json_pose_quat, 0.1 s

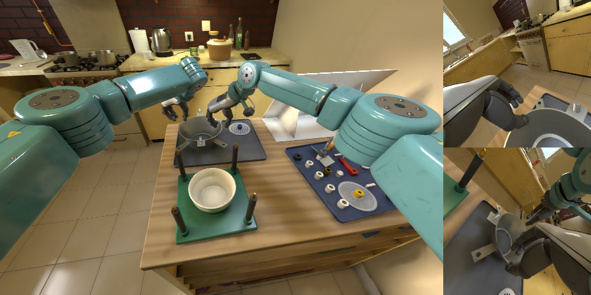R 672 22 969, 25 -6 -97, 22 97 -1, 26, tips 15 26 124, 24 67 126, 7 67 126. L 708 185 972, 25 -6 -97, -22 -98 0, 25, tips 15 -27 124, 23 -67 126, 6 -67 125. Base. Camera 180 3 1299, 74 2 -67, 3 -100 0
{"right": {"position": [0.672, 0.022, 0.969], "rotation": [0.130, 0.110, 0.985, -0.018], "gripper": 0.026, "thumb": [0.015, 0.026, 0.124], "index": [0.024, 0.067, 0.126], "middle": [0.007, 0.067, 0.126]}, "left": {"position": [0.708, 0.185, 0.972], "rotation": [0.016, 0.985, -0.111, 0.128], "gripper": 0.025, "thumb": [0.015, -0.027, 0.124], "index": [0.023, -0.067, 0.126], "middle": [0.006, -0.067, 0.125]}, "base": [0.000, 0.000, 0.000]}

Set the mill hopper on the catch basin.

{"right": {"position": [0.673, 0.024, 0.945], "rotation": [0.130, 0.111, 0.985, -0.014], "gripper": 0.020, "thumb": [0.015, 0.030, 0.124], "index": [0.024, 0.063, 0.126], "middle": [0.007, 0.063, 0.126]}, "left": {"position": [0.708, 0.184, 0.947], "rotation": [0.015, 0.985, -0.111, 0.133], "gripper": 0.022, "thumb": [0.015, -0.029, 0.124], "index": [0.023, -0.063, 0.126], "middle": [0.006, -0.064, 0.125]}}
